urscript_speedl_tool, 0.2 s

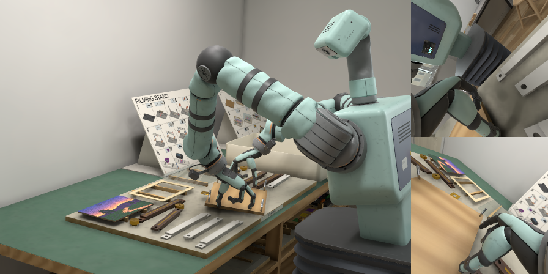R 135 515 1788, -3 97 -24, -96 4 27, 46, tips 13 -2 105, 15 84 105, 5 29 78. L 102 518 1557, 8 97 23, -97 2 24, 45, tips 12 6 104, 16 -26 74, 2 -79 105. Base. Camera 560, 1 20 98, 100 -4 0

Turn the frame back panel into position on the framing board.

speedl(in_tool([-0.007, -0.002, 0.020, 0.09, -0.04, 0.01]), a=5) # right
rq_move(118) # right
set_thumb([0.000, 0.000, 0.000]) # right
set_index([0.000, 0.000, 0.000]) # right
set_middle([0.000, 0.000, 0.000]) # right
speedl(in_tool([0.008, 0.000, 0.021, 0.13, 0.01, 0.01]), a=5) # left
rq_move(111) # left
set_thumb([0.000, 0.000, 0.000]) # left
set_index([0.000, 0.000, 0.000]) # left
set_middle([0.000, 0.000, 0.000]) # left
set_base([0.000, 0.000, 0.00])
